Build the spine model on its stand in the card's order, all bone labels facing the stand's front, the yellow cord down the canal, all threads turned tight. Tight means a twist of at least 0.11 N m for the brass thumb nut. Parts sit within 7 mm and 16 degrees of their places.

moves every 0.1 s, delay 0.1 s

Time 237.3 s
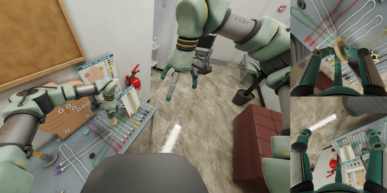C544 R526566332500600500400500498142t500418647i571541647m429541647e590529311 L438641346488599490429499570006t500516646i506493643m494494643e391570309

L535475454507500492500
L524483469i494515493m508515492
Li495515493m507515492
hold
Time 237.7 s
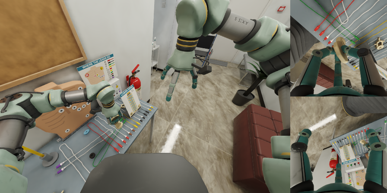C544 R526566333500600500400500498142t500418647i571541647m429541647e590529311 L449633332499600501428499570006t500516646i506494643m494494643e385570305

Lt500480489i496515494m506515493
hold
hold
Li498515495m504515494 B499501504
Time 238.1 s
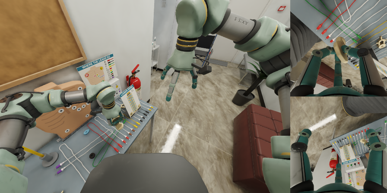C544 R526566332500600500400500498142t500418647i571541647m429541647e590529311 L450632330500600500428500570006t500516646i506494643m494494643e385570305

Li499515495m503515494 B495505516
Lt500480489m502515495 B489510534
L498498497i499514496m502514495 B483514551
Lt500480489i500513496 B480516561
